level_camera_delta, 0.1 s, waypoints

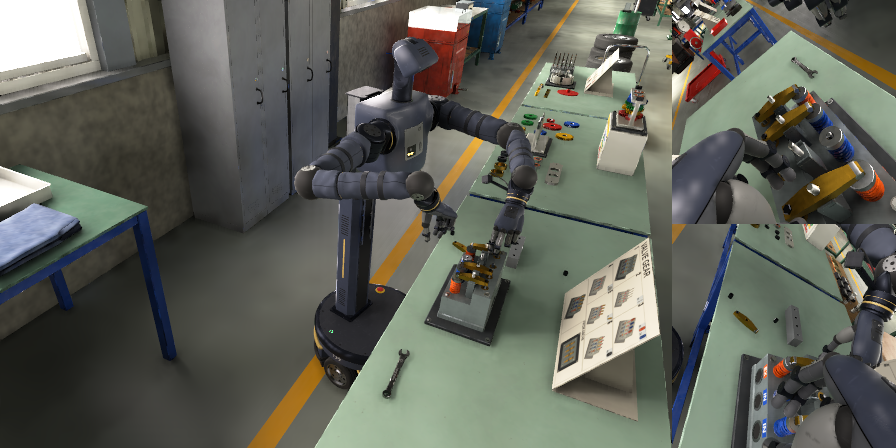R 295 735 1143, 0 100 0, 78 0 63, 26, tips 15 26 125, 24 68 125, 6 67 125, -10 41 66, -21 39 60. L 503 803 1189, -4 100 -2, 48 4 88, 34, tips 15 -23 125, 24 -71 126, 6 -72 125, -10 -40 65, -22 -39 59. Base. Camera 1823, 1 53 85, 100 -3 0

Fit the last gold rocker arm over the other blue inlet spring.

R500500500500501500501t500500500i500500500m500500500r500500500l500500500 L498463527500500500499t500501500i500499500m500500500r500500501l500500500 B500500499
